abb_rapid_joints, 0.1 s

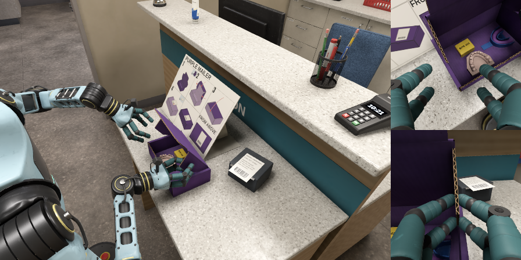R joints 10 27 -58 122 -58 -78 168, 483 -118 107, 97 -21 -11, -21 -98 -2, 0, tips 19 -6 131, 19 8 130, -19 9 131, -19 -5 131. L joints 34 55 -42 136 46 -71 111, 460 114 138, 57 -38 -73, -66 -74 -13, 62, tips 18 39 131, 19 -39 131, -19 -39 131, -19 39 131. Torso joints 614. Base. Camera 153 -554 746, 48 59 -65, 77 -64 0
T_ROB_R: MoveAbsJ [9.6,27.4,-58.1,121.6,-58.0,-78.2,167.9], vmax, fine, tool0;
T_ROB_R: g_MoveTo 0.0;
T_ROB_R: Set_thumb [18.6,-6.5,130.6];
T_ROB_R: Set_index [18.6,7.9,130.5];
T_ROB_R: Set_middle [-18.6,9.3,130.6];
T_ROB_R: Set_ring [-18.6,-4.8,131.0];
T_ROB_L: MoveAbsJ [34.3,55.1,-41.9,136.4,46.2,-71.2,110.7], vmax, fine, tool0;
T_ROB_L: g_MoveTo 61.9;
T_ROB_L: Set_thumb [18.5,38.9,131.4];
T_ROB_L: Set_index [18.6,-39.3,131.2];
T_ROB_L: Set_middle [-18.6,-39.5,130.9];
T_ROB_L: Set_ring [-18.6,39.2,131.0];
Set_torso [614.3];
Set_base [0.0,0.0,0.0];

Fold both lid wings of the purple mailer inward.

T_ROB_R: MoveAbsJ [9.7,27.3,-58.1,121.3,-58.0,-78.2,167.8], vmax, fine, tool0;
T_ROB_R: Set_thumb [18.6,-0.3,128.0];
T_ROB_R: Set_index [18.6,-4.8,124.6];
T_ROB_R: Set_middle [-18.6,-6.5,122.8];
T_ROB_R: Set_ring [-18.6,5.4,126.3];
T_ROB_L: MoveAbsJ [47.1,50.5,-43.0,126.1,68.3,-84.9,92.9], vmax, fine, tool0;
T_ROB_L: g_MoveTo 62.0;
T_ROB_L: Set_thumb [18.5,39.0,131.4];
T_ROB_L: Set_index [18.6,-39.4,131.2];
T_ROB_L: Set_middle [-18.6,-39.7,131.0];
T_ROB_L: Set_ring [-18.6,39.4,131.0];
